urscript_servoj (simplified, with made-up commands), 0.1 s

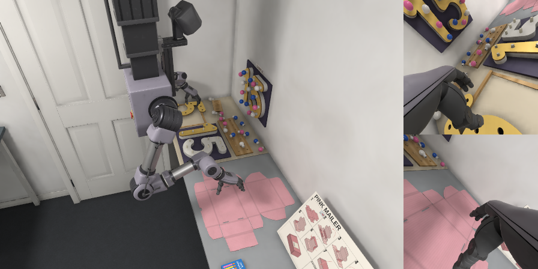R joints -33 8 138 0 -68 0, 295 -303 964, 1 -11 -99, 100 8 0, 96, tips 15 -12 123, 26 105 124, 5 106 125, -16 106 122, -40 102 103. L joints -14 64 79 99 -47 -59, 374 594 912, 0 0 -100, -86 51 0, 64, tips 15 -7 124, 24 -87 126, 5 -87 126, -11 -40 66, -27 -38 59. Torso joints 583. Base. Camera -111 -1155 2082, 23 74 -63, 95 -31 -2
right: servoj([-0.5723, 0.1405, 2.4102, 0.0043, -1.1898, 0.0005])
right: rq_move(0)
right: set_thumb([0.015, -0.012, 0.123])
right: set_index([0.026, 0.105, 0.124])
right: set_middle([0.005, 0.106, 0.125])
right: set_ring([-0.016, 0.106, 0.122])
right: set_little([-0.040, 0.102, 0.103])
left: servoj([-0.2422, 1.1084, 1.3765, 1.7355, -0.8147, -1.0276])
left: rq_move(84)
left: set_thumb([0.015, -0.007, 0.124])
left: set_index([0.024, -0.087, 0.126])
left: set_middle([0.005, -0.087, 0.126])
left: set_ring([-0.011, -0.040, 0.066])
left: set_little([-0.027, -0.038, 0.059])
set_torso([0.583])
set_base([0.000, 0.000, 0.0000])

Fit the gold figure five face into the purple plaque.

left: servoj([-0.1735, 1.0829, 1.2454, 1.7028, -0.7934, -0.9590])
left: rq_move(83)
left: set_middle([0.005, -0.086, 0.126])
